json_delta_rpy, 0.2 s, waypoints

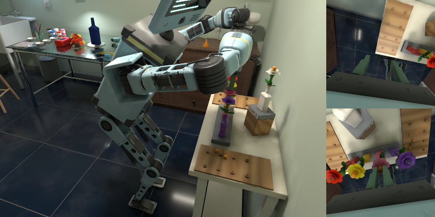R 453 -41 1027, 0 -2 -100, 0 -100 2, 13. L 437 327 1056, 0 -1 -100, 0 -100 1, 60. Base. Camera 429 -973 1479, -25 80 -55, 95 31 1

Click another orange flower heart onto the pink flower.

{"right": {"position": {"x": 0.0, "y": 0.0, "z": -4.5}, "grip": 0.00}, "left": {"position": {"x": 0.0, "y": -0.1, "z": 0.0}}}
